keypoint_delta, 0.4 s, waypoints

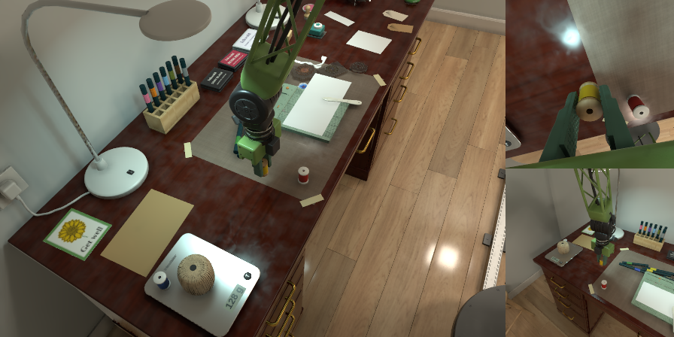R -33 743 596, 0 100 0, 57 0 82, 27. Base. Camera 817, -6 77 63, 100 8 0

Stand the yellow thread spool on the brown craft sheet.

R516529564515500522485500479 B500500500
